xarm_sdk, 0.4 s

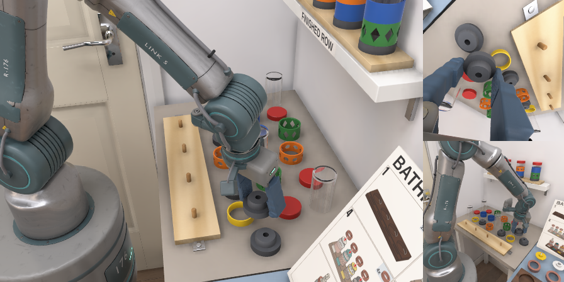R 456 18 73, 5 27 -96, -87 48 9, 56. Camera 509 -570 639, -16 79 -59, 99 16 -5
arm.set_servo_cartesian([456.3, 18.1, 73.5, 174.9, 15.2, -120.4])
arm.set_gripper_position(524)

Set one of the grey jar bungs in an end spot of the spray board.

arm.set_servo_cartesian([363.3, 15.9, 82.1, 174.2, 15.0, -109.6])
arm.set_gripper_position(470)
